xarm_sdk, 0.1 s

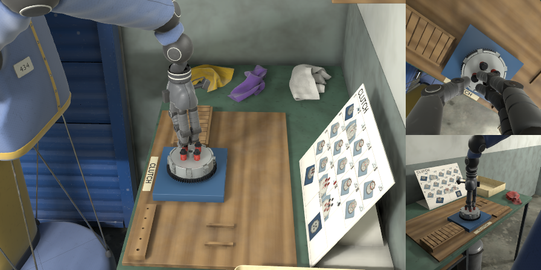R 631 -83 934, 1 0 -100, 66 -75 0, 10, tips 0 -17 177, 15 16 178, -15 16 178. Base. Camera 1049 -1318 1805, -23 80 -56, 96 26 -3
arm.set_servo_cartesian([630.9, -83.0, 934.2, 179.8, -0.2, 41.0])
arm.set_gripper_position(59)
arm.move_thumb(0.0, -17.4, 176.9)
arm.move_index(15.2, 15.5, 178.4)
arm.move_middle(-15.2, 15.6, 178.5)
base.move(0.0, 0.0, 0.0)

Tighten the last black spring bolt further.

arm.set_servo_cartesian([630.1, -83.2, 927.9, 179.8, -0.3, 66.0])
arm.set_gripper_position(3)
arm.move_thumb(0.0, -11.4, 176.9)
arm.move_index(15.2, 10.3, 178.4)
arm.move_middle(-15.2, 10.4, 178.4)
